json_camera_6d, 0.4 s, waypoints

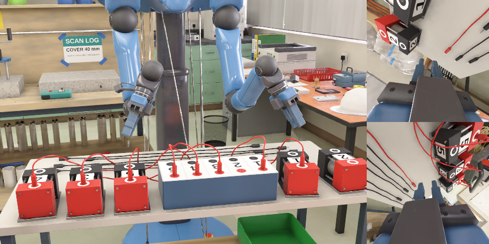R -181 35 1301, -35 92 -17, 2 -18 -98, 22. L 392 3 1375, 50 86 6, -31 11 95, 22. Base. Camera 1399, -1 -96 -29
{"right": {"position": [-0.181, 0.035, 1.301], "rotation": [0.936, 0.348, -0.046, 0.017, -0.177, -0.984], "gripper": 0.022}, "left": {"position": [0.392, 0.003, 1.375], "rotation": [-0.809, 0.494, -0.320, -0.307, 0.110, 0.945], "gripper": 0.022}, "base": [0.000, 0.000, 0.000]}

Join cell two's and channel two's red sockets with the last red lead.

{"right": {"position": [-0.259, 0.083, 1.340], "rotation": [0.761, 0.621, 0.186, 0.158, 0.101, -0.982], "gripper": 0.022}, "left": {"position": [0.396, 0.046, 1.428], "rotation": [-0.722, 0.691, -0.030, -0.195, -0.162, 0.967], "gripper": 0.022}, "base": [0.000, 0.000, 0.000]}
